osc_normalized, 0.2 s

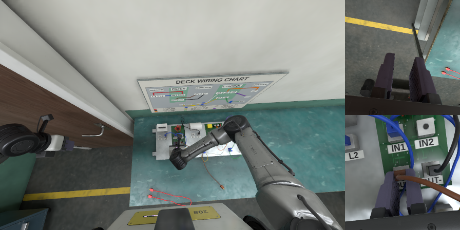R 304 -35 52, 53 0 -85, 0 -100 0, 13. L 300 450 337, 0 0 -100, 0 -100 0, 24. Base. Head -4 69. Camera 216 -4 851, 36 -2 -93, -6 -100 0

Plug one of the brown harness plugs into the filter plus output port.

[0.000, 0.000, 0.000, 0.000, 0.000, 0.000, 0.41, 0.000, 0.000, 0.000, 0.000, 0.000, 0.000, 0.49, 0.000, 0.000, 0.000, 0.000, 0.000]
